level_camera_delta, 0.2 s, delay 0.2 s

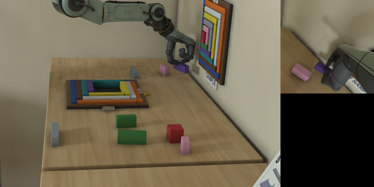R 189 493 1791, 9 100 3, 92 -10 37, 6, tips 23 36 130, 25 68 132, 8 53 79, -13 50 71. Base. Camera 542, 1 33 94, 100 -5 0

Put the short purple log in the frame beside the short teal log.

R446483465500473501494t500504497i501492495m500501496r500501497 B500500500
